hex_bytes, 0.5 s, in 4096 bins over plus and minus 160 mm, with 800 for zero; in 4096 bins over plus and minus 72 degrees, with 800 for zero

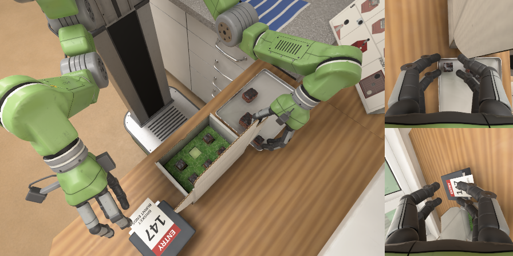R -168 464 22, 30 79 -54, -38 61 69, 32, tips 18 -24 146, 18 24 147, -18 24 147, -18 -24 147. L 177 595 242, -45 86 -25, -65 -11 75, 32, tips 18 24 147, 18 -24 147, -18 -24 147, -18 24 146. Base. Camera 652, -4 91 42, 100 4 0

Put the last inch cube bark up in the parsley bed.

800800800800800800BED8008008008008008008008008008008008007E67EF8EF7FB7FD7FFBF3800800800800800800800800800800800800800800800
